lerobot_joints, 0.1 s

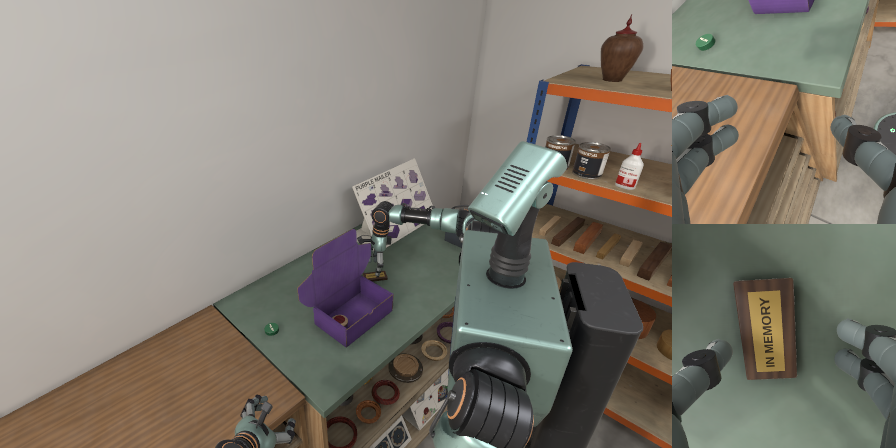R joints -2 68 81 72 -79 56, 429 -596 47, 10 5 -99, 42 -91 0, 73, tips 0 -46 146, 12 45 147, -12 45 146. L joints 18 18 94 78 -98 0, 506 141 130, 3 -85 -53, -94 15 -30, 66, tips 0 42 146, 12 -40 146, -12 -41 147. Torso joints 754. Base. Camera 156 662 1008, 27 -81 -51, -95 -30 -4
{"right_j1.pos": -1.7, "right_j2.pos": 67.6, "right_j3.pos": 80.8, "right_j4.pos": 72.0, "right_j5.pos": -79.3, "right_j6.pos": 56.0, "right_grip.pos": 58, "right_thumb_x.pos": 0.0, "right_thumb_y.pos": -45.9, "right_thumb_z.pos": 145.6, "right_index_x.pos": 11.5, "right_index_y.pos": 44.8, "right_index_z.pos": 146.9, "right_middle_x.pos": -11.5, "right_middle_y.pos": 44.6, "right_middle_z.pos": 146.5, "left_j1.pos": 18.0, "left_j2.pos": 18.3, "left_j3.pos": 94.2, "left_j4.pos": 77.6, "left_j5.pos": -98.5, "left_j6.pos": 0.2, "left_grip.pos": 52, "left_thumb_x.pos": 0.0, "left_thumb_y.pos": 42.4, "left_thumb_z.pos": 145.7, "left_index_x.pos": 11.5, "left_index_y.pos": -40.3, "left_index_z.pos": 146.4, "left_middle_x.pos": -11.5, "left_middle_y.pos": -40.9, "left_middle_z.pos": 146.6, "t1.pos": 753.7, "forward.pos": 0.0, "left.pos": 0.0, "turn_left.pos": 0.0}

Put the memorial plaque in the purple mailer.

{"right_j1.pos": -4.1, "right_j2.pos": 67.9, "right_j3.pos": 82.9, "right_j4.pos": 72.2, "right_j5.pos": -77.5, "right_j6.pos": 57.8, "right_grip.pos": 50, "right_thumb_x.pos": 0.0, "right_thumb_y.pos": -40.9, "right_thumb_z.pos": 145.5, "right_index_x.pos": 11.5, "right_index_y.pos": 39.8, "right_index_z.pos": 146.9, "right_middle_x.pos": -11.5, "right_middle_y.pos": 39.6, "right_middle_z.pos": 146.5, "left_j1.pos": 18.0, "left_j2.pos": 18.3, "left_j3.pos": 94.3, "left_j4.pos": 77.6, "left_j5.pos": -98.5, "left_j6.pos": 0.2, "left_grip.pos": 53, "left_thumb_x.pos": 0.0, "left_thumb_y.pos": 42.9, "left_thumb_z.pos": 145.7, "left_index_x.pos": 11.5, "left_index_y.pos": -40.6, "left_index_z.pos": 146.4, "left_middle_x.pos": -11.5, "left_middle_y.pos": -41.0, "left_middle_z.pos": 146.4, "t1.pos": 753.7, "forward.pos": 0.0, "left.pos": 0.1, "turn_left.pos": 0.0}
